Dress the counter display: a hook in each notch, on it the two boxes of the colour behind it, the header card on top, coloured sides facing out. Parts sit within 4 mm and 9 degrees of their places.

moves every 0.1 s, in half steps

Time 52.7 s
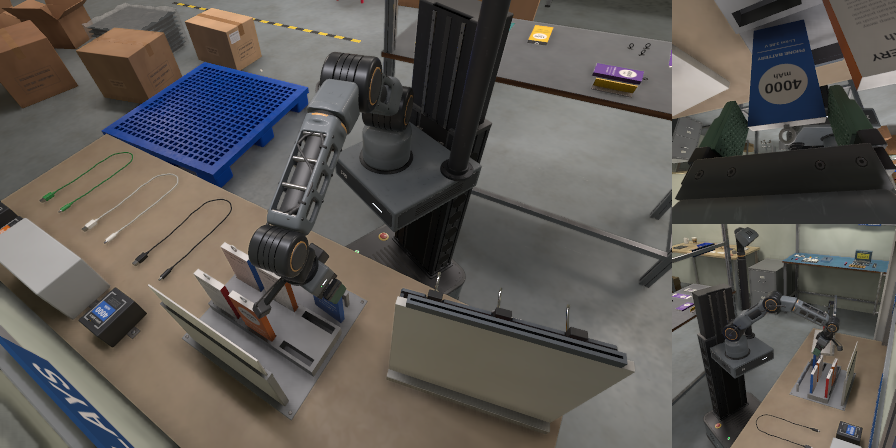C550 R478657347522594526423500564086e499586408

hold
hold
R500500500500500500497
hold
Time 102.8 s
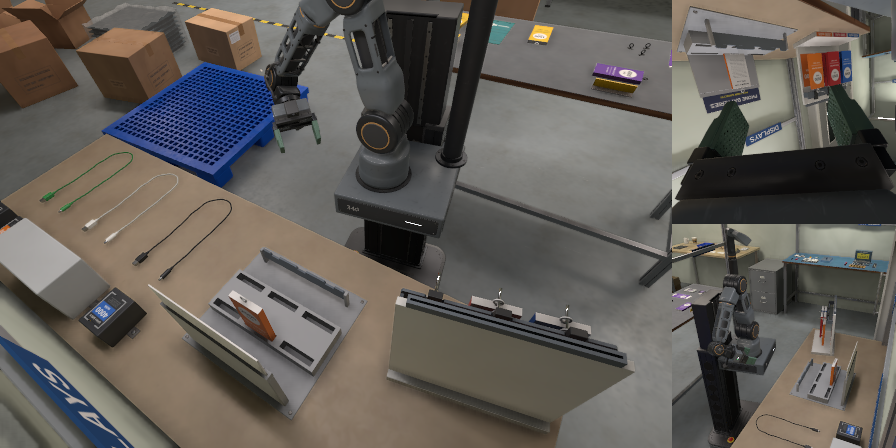C550 R464646441526551418595500530087e502559455

B516501588
R501500498 B516502587
B516502587
B516502587
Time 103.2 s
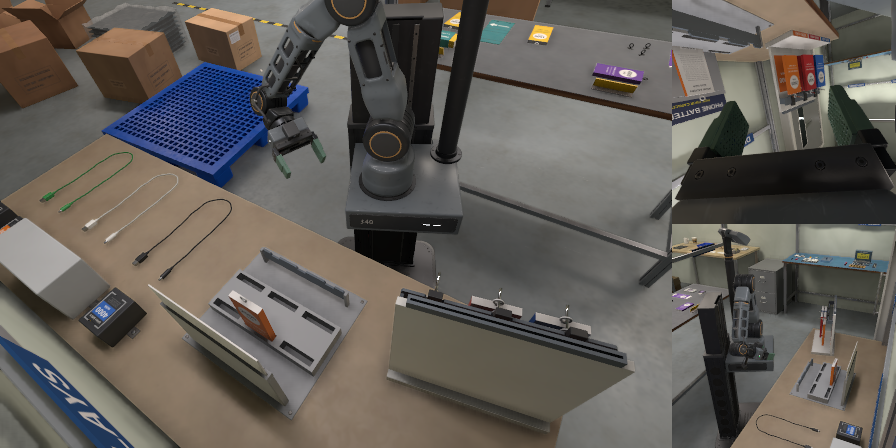C550 R469646419546551427584500554087e502559443

B515502584
B515502584
B515502582
B515501578
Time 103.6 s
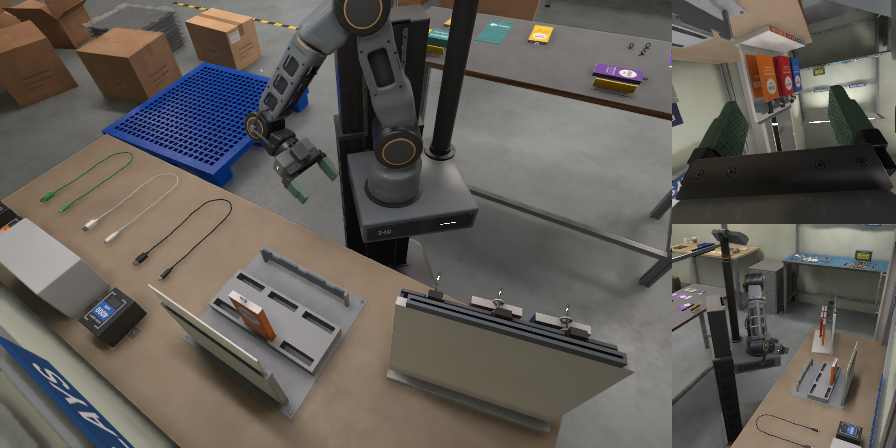C550 R479646400562551441569500573087e505559432

B514501574
B513501572
B512501568
B512501563
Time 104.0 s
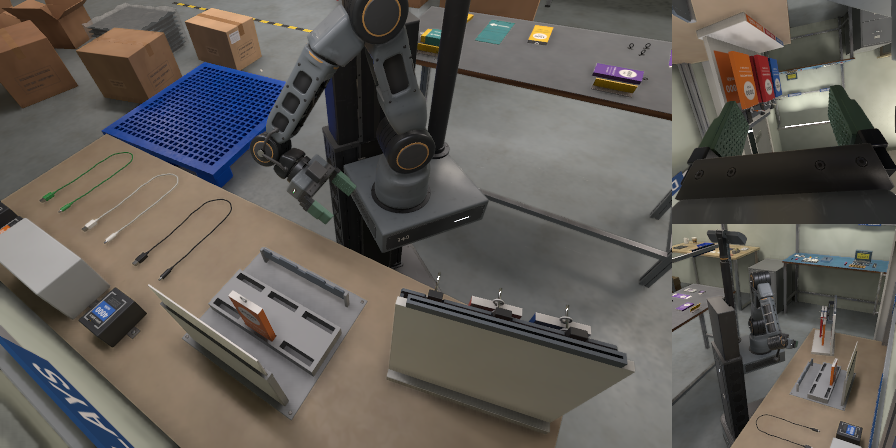C550 R491646387573551455552500585087e510559423

B511501557
B510501552
B508501547
R498500501 B507501541
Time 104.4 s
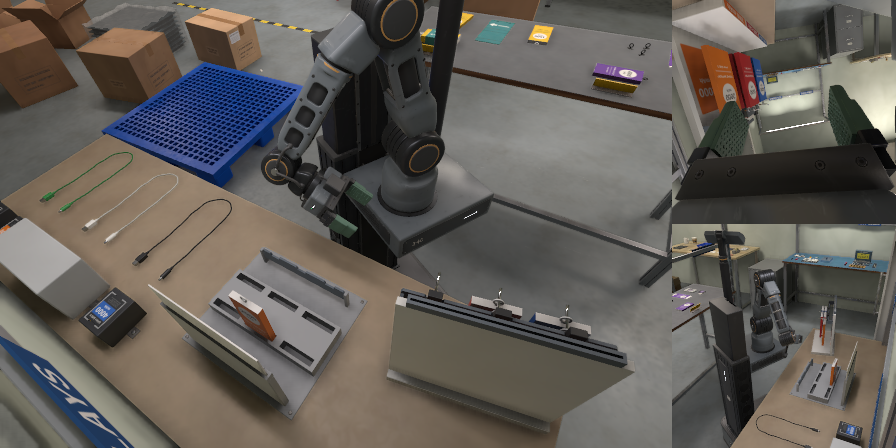C550 R501646379579551467539500592087e515559417

B506501534
B505501527
B504501521
B502501515
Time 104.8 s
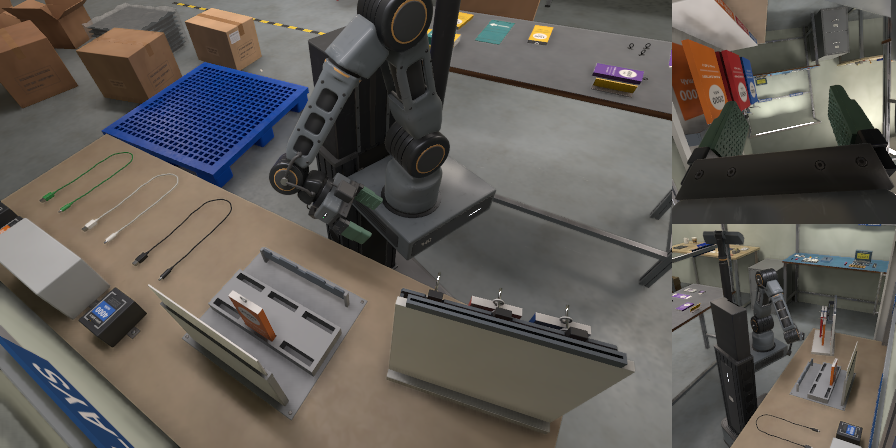C550 R506646375581551472532500595087e518559414

B501501508
hold
hold
B500500500
